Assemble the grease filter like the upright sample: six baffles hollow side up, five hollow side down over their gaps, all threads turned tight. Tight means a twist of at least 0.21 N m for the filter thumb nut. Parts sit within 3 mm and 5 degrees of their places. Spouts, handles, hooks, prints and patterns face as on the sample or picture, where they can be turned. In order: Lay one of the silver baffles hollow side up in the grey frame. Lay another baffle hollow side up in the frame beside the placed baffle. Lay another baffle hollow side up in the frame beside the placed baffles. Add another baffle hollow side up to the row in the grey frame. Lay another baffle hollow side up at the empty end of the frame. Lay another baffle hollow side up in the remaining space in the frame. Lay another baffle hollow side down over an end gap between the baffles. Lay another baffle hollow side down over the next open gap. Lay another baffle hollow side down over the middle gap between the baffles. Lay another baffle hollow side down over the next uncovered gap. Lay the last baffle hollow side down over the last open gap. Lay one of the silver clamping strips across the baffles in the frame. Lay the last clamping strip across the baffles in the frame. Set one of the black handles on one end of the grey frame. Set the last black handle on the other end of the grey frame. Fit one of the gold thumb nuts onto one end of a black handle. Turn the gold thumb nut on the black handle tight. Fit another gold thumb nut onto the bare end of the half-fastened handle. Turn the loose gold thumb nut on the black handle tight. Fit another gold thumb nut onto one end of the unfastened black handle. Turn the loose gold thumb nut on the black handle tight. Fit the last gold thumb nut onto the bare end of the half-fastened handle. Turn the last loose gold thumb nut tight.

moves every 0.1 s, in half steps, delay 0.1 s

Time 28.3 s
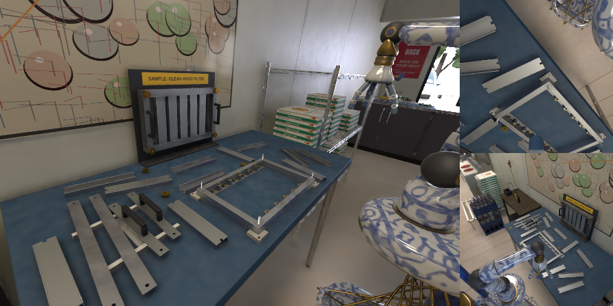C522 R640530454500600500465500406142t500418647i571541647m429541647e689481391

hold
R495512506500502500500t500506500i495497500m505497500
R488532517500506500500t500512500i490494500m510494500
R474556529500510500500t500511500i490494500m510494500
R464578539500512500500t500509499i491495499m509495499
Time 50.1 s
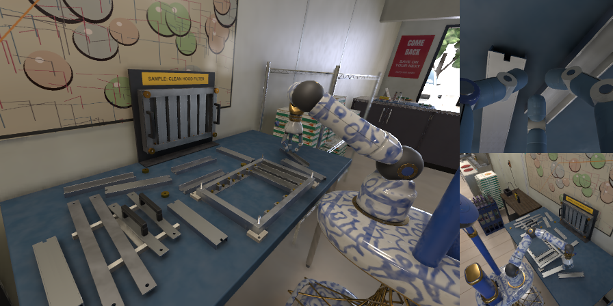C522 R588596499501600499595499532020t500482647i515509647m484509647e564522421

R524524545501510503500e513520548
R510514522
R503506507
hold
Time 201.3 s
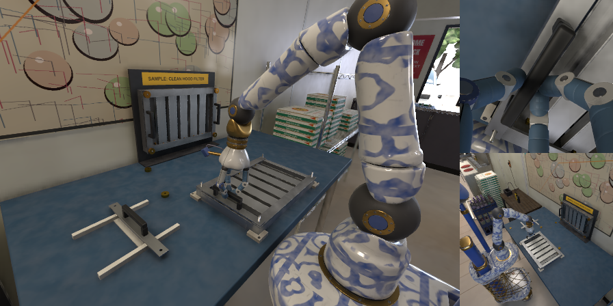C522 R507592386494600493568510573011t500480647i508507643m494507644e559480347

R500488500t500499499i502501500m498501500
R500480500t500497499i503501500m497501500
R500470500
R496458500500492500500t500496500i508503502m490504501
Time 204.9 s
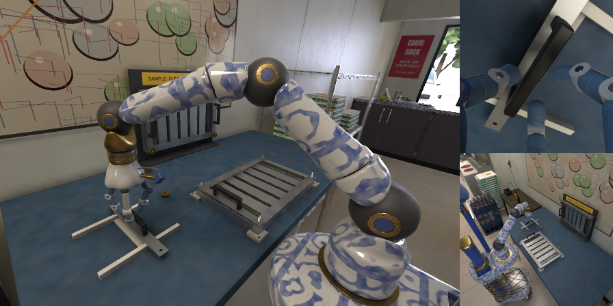C522 R442596361500600500436501423034t500475647i521512646m478512646e518509361

R500506500t500506500
R500502500t500505500i496498500m504498500
Rt500504500i496497500m504498500
Rt500499500i496497500m504497500
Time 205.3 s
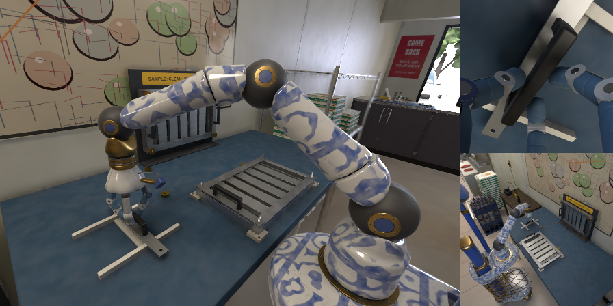C522 R441597361500600500436500423023t500482647i517510647m483510647e518510361

Ri496497500m502499500
Rt500504498i496498498m503498498
Rt500512496i492495495m509494495
Rt500516493i487492491m515491491
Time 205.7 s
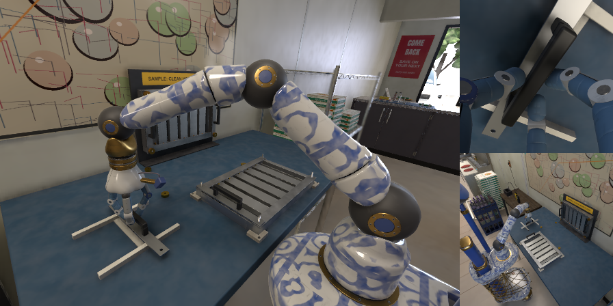C522 R442597361500600500436500423018t500481646i513509646m486509646e518510361

Rt500515493i488490492m514490491
Rt500515493m510490494
Ri495490496m504490496
hold
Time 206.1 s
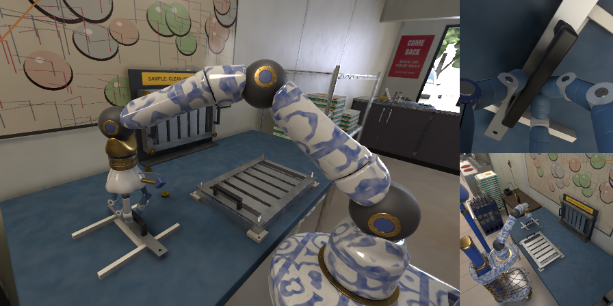C522 R442597361500600500436500423009t500483646i507508643m494508643e518510361

R500498500i496489496m503489496
R500488500
R500476500
R500470500i491492494m508492494
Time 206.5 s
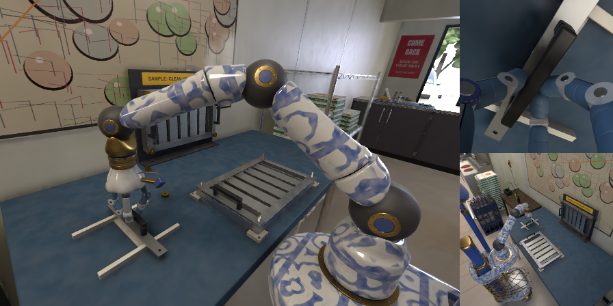C522 R442595361500600500436501423009t500482647i507507643m493507643e519509360

R500472500
R500482500
hold
hold
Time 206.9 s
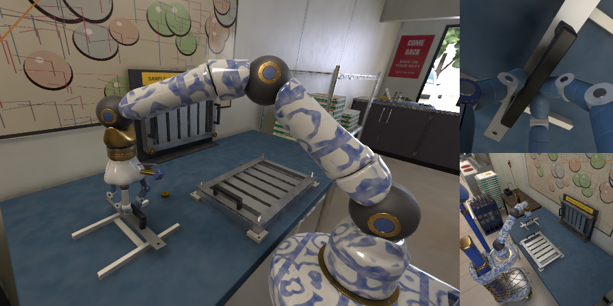C522 R441591361500600500436500423008t500483647i506507643m493507643e519508360

hold
hold
R519484514
R540466530
R564450549501500498500
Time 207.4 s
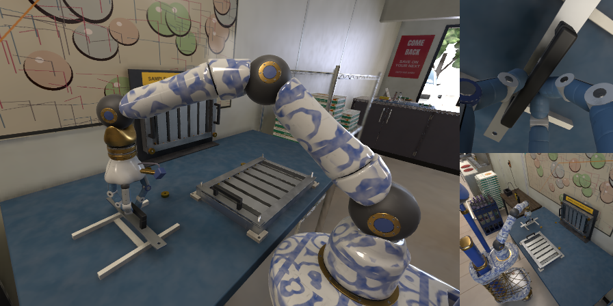C522 R444589363500600500436500423008t500483647i506507643m493507643e523504361

R582444562
R591448570502502497500
R596454573
R598464574502500497500
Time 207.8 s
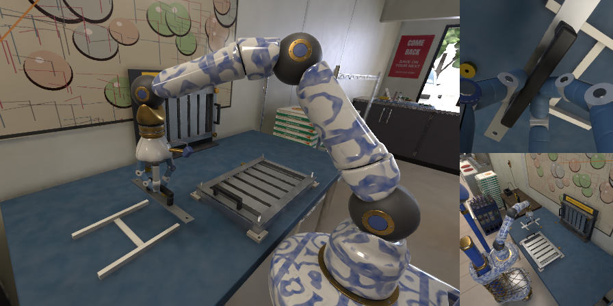C522 R462579376501600502435502424008t500483647i506507643m493507643e540493363

R601474576502500497500
R604484578502502497500
R603490580502502497500
R602496579503500495500
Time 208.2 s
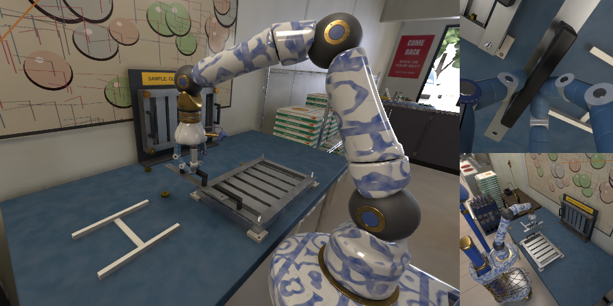C522 R483574392502600503435504424008t500483647i506507643m493507643e554486361

R601498576
R603498577502502497500
R603498577502502497500
R603500577503500495500
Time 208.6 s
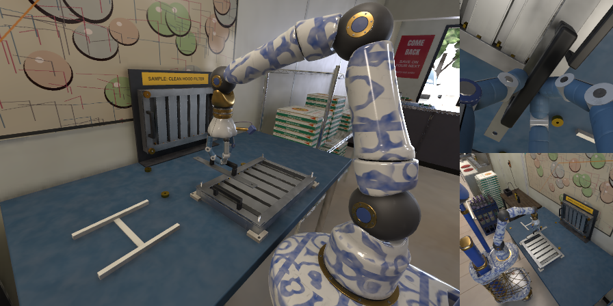C522 R508574411504600505435506425008t500483647i506507643m493507643e564483360

R601498576505500496500
R601498576
R603500577502502497500e532504520
R600504578502502497500
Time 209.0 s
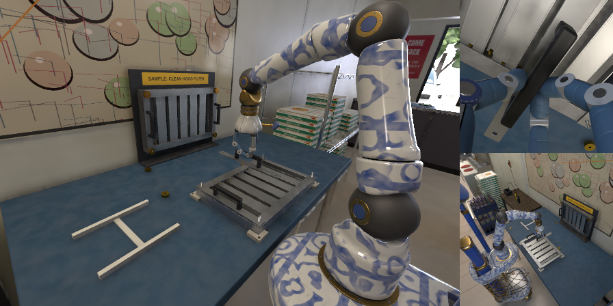C522 R528574425506600506435509425008t500483647i506507643m493507643e570483362

R599510575504502498500
R599516575504500498500
R599522575505500496500
R598530574
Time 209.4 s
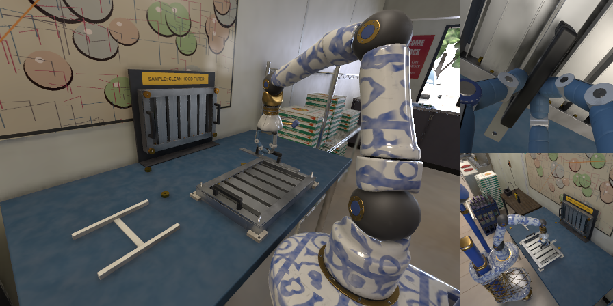C522 R552577443508599508434511426008t500483647i506507643m493507643e576486369

R592534568502502497500
R572530554502502497500
R550522538
R523510519
